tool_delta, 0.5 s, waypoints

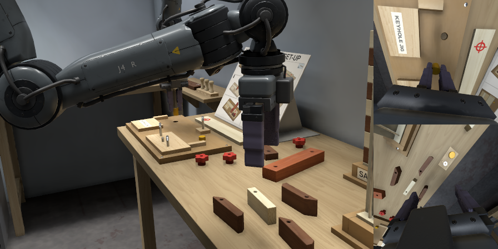R 110 223 636, 0 100 0, -41 0 -91, 94. L -61 331 1439, 0 100 0, 97 0 23, 21. Base. Camera 1222, -2 27 96, 100 6 0

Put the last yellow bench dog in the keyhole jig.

R500500500 L573510532500500493479 B500500500
